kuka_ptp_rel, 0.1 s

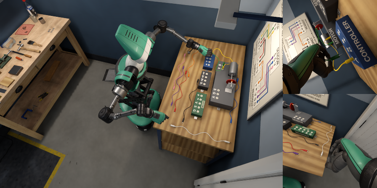R joints 126 102 -81 115 104 -82 28, 414 -394 231, 1 35 -94, 100 -9 -3, 9, tips 17 30 106, 18 64 108, 6 43 74, -10 40 66, -22 39 59. L joints 85 80 -80 108 16 -23 -10, 658 386 126, 82 51 -25, -52 85 3, 0, tips 18 -38 106, 19 -52 107, 7 -45 63, -10 -43 56, -22 -41 51. Torso joints 182. Base. Camera 558 -827 1347, -26 43 -86, 93 34 -11

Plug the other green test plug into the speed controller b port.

R: PTP_REL {A1 0.01, A2 0.07, A3 0.01, A4 0.11, A5 0.00, A6 -0.01, A7 0.03}
R: GRIP(8.9)
L: PTP_REL {A1 -0.12, A2 -1.14, A3 0.04, A4 -1.52, A5 -0.06, A6 0.39, A7 -0.09}
